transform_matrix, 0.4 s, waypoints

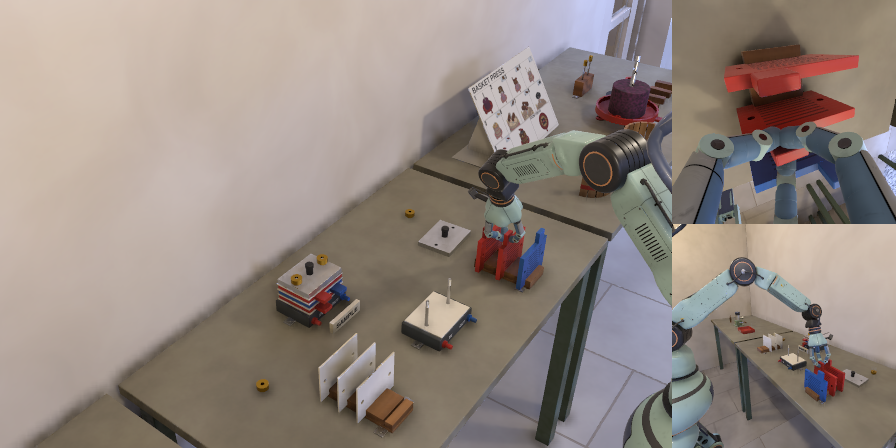R 553 -283 131, 0 -34 -94, -59 -76 27, 5, tips 0 -9 144, 7 -1 141, -12 10 147. Base. Camera -99 1203 1269, 52 -64 -57, -78 -62 -2
matrix: 0.808 -0.589 0.003 0.553 -0.554 -0.761 -0.338 -0.283 0.201 0.272 -0.941 0.131; gripper: 0.005; thumb: 0.000 -0.009 0.144; index: 0.007 -0.001 0.141; middle: -0.012 0.010 0.147
base: 0.000 0.000 0.000

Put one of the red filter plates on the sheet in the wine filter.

matrix: 0.810 -0.586 0.010 0.552 -0.548 -0.763 -0.343 -0.282 0.209 0.272 -0.939 0.162; gripper: 0.017; thumb: -0.001 0.012 0.129; index: -0.014 0.001 0.130; middle: 0.019 -0.018 0.116
